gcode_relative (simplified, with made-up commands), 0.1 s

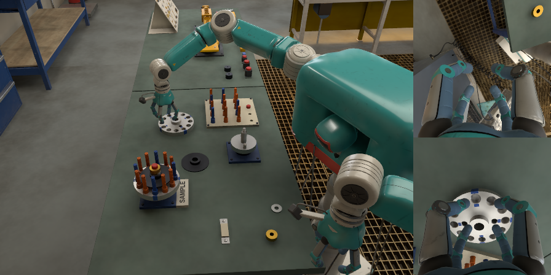R 429 -602 60, 0 -1 -100, -70 -72 1, 56, tips 0 -35 123, 35 0 123, 0 34 123, -35 0 124. L 421 296 259, 1 0 -100, 0 -100 0, 45, tips 0 29 123, 29 0 123, 0 -29 123, -29 0 123. Base. Camera 822 545 890, -35 -70 -62, -88 47 -2

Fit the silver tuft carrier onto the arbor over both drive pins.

T1 G91 G1 X-11.5 Y2.0 Z-1.6 A0.0 B0.0 C0.0 S55.9
T2 G91 G1 X0.0 Y0.0 Z0.0 A0.0 B0.0 C0.0 S45.0
